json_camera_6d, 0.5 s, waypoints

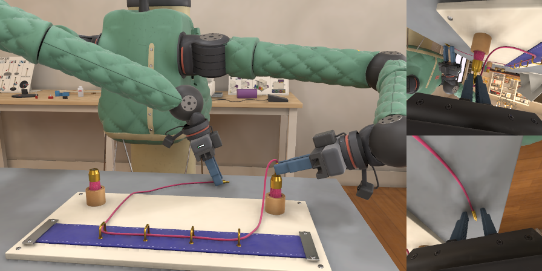R 36 108 946, 38 90 20, 2 -23 97, 28. L 156 63 730, -83 26 49, -45 20 -87, 7. Camera 334, 0 -97 -23
{"right": {"position": [0.036, 0.108, 0.946], "rotation": [-0.923, 0.369, 0.107, 0.021, -0.228, 0.973], "gripper": 0.028}, "left": {"position": [0.156, 0.063, 0.730], "rotation": [0.323, 0.945, 0.055, -0.448, 0.204, -0.871], "gripper": 0.007}}

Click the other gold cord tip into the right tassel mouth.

{"right": {"position": [0.036, 0.109, 0.946], "rotation": [-0.924, 0.368, 0.107, 0.021, -0.229, 0.973], "gripper": 0.000}, "left": {"position": [0.156, 0.063, 0.730], "rotation": [0.323, 0.945, 0.056, -0.448, 0.204, -0.870], "gripper": 0.040}}
